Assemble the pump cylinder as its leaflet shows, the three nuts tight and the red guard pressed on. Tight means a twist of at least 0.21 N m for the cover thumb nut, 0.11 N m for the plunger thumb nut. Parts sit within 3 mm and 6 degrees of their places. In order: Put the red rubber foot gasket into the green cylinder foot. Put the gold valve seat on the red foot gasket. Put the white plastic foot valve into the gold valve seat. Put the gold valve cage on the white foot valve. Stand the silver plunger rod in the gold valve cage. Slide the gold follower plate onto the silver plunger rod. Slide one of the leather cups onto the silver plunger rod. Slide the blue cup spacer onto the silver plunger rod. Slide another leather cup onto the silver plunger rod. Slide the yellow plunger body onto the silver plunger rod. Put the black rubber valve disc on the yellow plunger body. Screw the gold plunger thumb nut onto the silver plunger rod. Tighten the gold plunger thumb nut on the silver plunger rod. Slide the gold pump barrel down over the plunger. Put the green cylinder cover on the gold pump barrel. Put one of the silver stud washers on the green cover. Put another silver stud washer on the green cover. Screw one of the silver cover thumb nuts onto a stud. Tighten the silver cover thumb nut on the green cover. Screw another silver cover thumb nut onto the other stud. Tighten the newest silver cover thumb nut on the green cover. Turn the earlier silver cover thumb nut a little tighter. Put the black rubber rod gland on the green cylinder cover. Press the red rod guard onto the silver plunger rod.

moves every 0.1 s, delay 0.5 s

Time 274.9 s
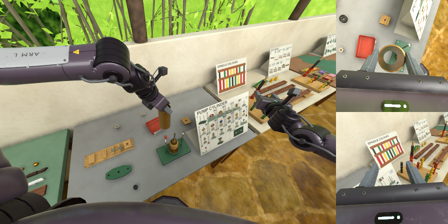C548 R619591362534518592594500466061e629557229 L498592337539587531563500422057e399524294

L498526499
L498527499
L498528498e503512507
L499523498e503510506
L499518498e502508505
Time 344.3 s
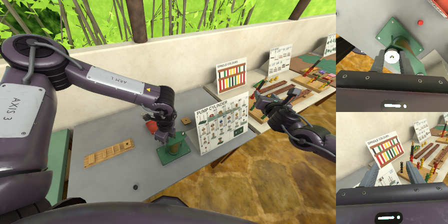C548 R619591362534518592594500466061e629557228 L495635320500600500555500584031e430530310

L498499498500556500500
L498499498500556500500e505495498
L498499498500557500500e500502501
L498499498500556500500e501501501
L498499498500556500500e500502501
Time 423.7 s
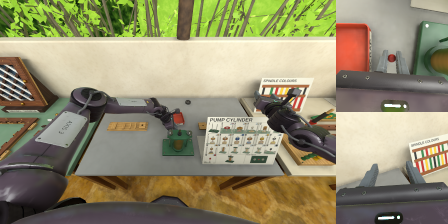C548 R618591362534517593594500466061e629557228 L513667362550587505509500400017e433564314

L494457478500480500500
L496460472500479500500e490479493
L499465467500478500500
L503470463500477500500
L506477460499477501500
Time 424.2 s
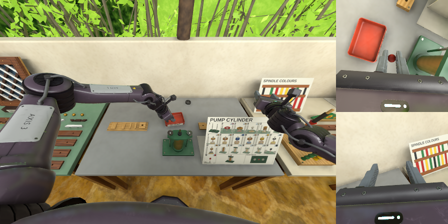C548 R619591362534517593594500466061e629557228 L506641362546587521541500409017e418551311

L509484459499477501500
L512493462500478500500
L513500468500481500500
L510505477499486500500e539495507
L506506485499491500500e531491502
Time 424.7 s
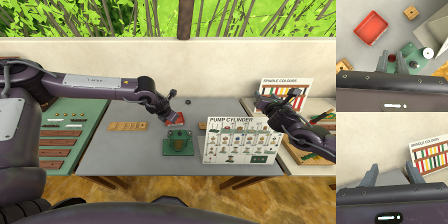C548 R619591362534517593594500466061e629557229 L506621345533586538575500434017e412540307

L502503493500495500500
hold
hold
hold
L501500504
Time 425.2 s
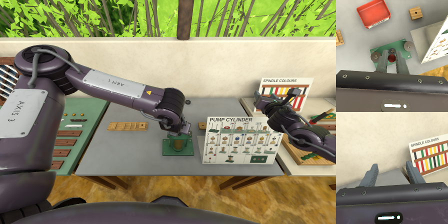C548 R619591362534517593594500466061e628557229 L512619329519587546593500463017e430535312

L503501509
L503503512
L502504511
L500505506
L499507501
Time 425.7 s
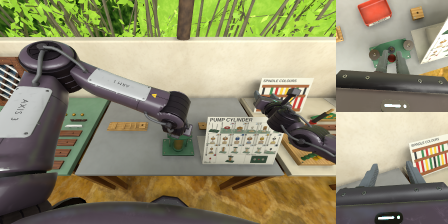C548 R618591362534517593594500466061e629557229 L513620329517587547594500466017e434533312

L499507498
L499507498
L499507499
L499507499
hold
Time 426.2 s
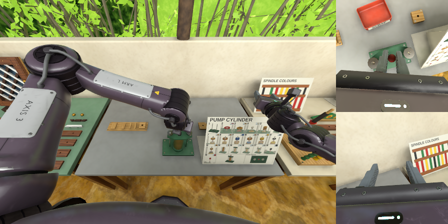C548 R618591362534517593594500466061e629557229 L514622334517587547594500466017e434535312

hold
hold
L498500499
R499499499 L498498499
L499496499
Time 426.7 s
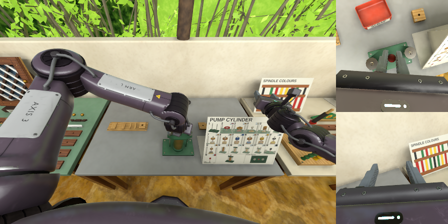C548 R619591362534517593594500466061e629557229 L514626334517586547594500466017e435537313

hold
hold
hold
hold
hold
hold
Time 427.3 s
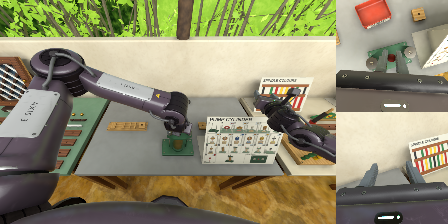C548 R618591362534517593594500466061e629557229 L514625334517587547594500465017e435537313

L498500499
L498501498
L499501498500500500515
L499500499500500500509
hold
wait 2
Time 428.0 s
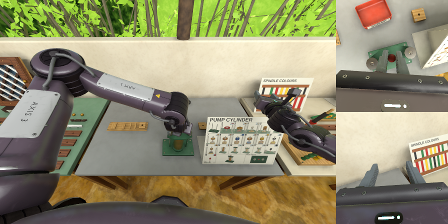C548 R619591362534517593594500466061e629557229 L514626334517587547594500465017e435537313

hold
hold
hold
L497493496
L496487493
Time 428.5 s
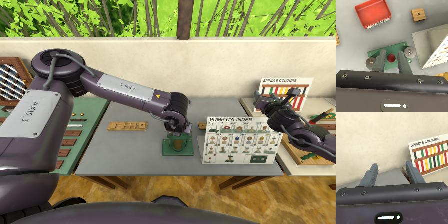C548 R619591362534517593594500466061e629557229 L514626334517587547594500465026e435537313

L493485491
L489486493500498500500
L478489497500496500500
L466494502500495500500e474493493
L456499506500494500500e465497491
L449503507500492500500
L447509508500491500500
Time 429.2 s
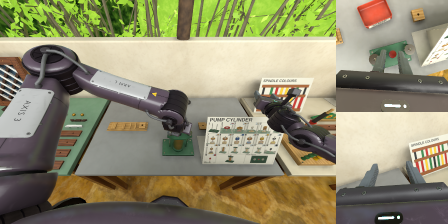C548 R618591362534517593594500466061e629557229 L512621331517587547594500466026e433535312

L448516509500491500500
L451521510500491500500
L454524511500491500500e469515484
L454526512500491501500e473514484
L454526512500490500500e474516483
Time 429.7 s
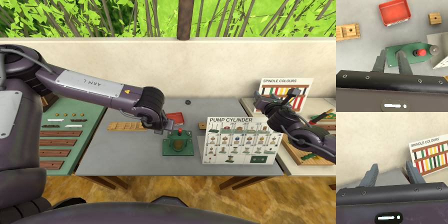C548 R618591362534517593594500466061e629557229 L491620334511587549597500478026e417533308

L453525512501490500500e474517481
L453523512501490500500e477514481
L458520511500491500500
L464516510500493500500
L473511506500495500500
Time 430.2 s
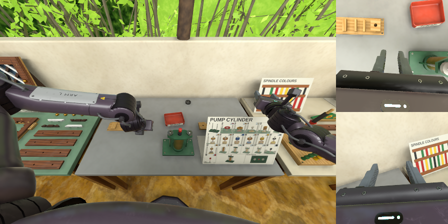C548 R619591362534517593594500466061e629557229 L464633341502587550600500495026e397541299

L482506504500496500500e492511491
L492502501
L497501499
hold
hold
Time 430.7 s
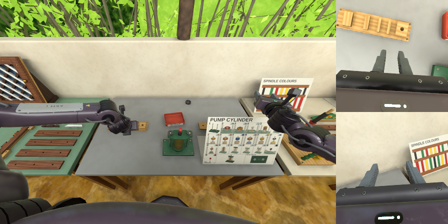C548 R619591362534517593594500466061e629557229 L442645347494587549599500512026e385548288

hold
hold
L500499499
L501499500
hold
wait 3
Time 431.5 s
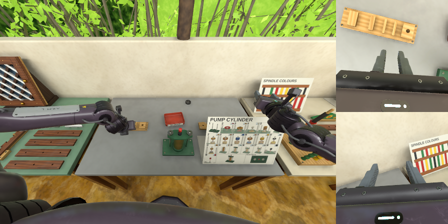C548 R619591362534517593594500466061e629557229 L439646348493587549599500514026e382551285

hold
hold
hold
hold
hold
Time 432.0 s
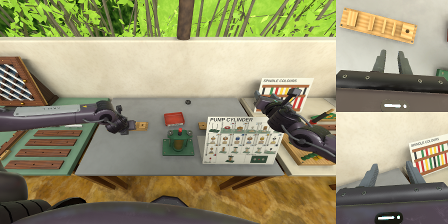C548 R619591362534517593594500466061e629557229 L439646348493587549599500514026e382551286

hold
hold
hold
hold
hold
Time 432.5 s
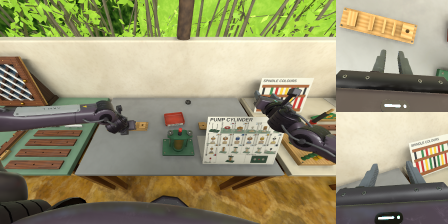C548 R619591362534517593594500466061e629557229 L439646348493587549599500514026e382551286

done
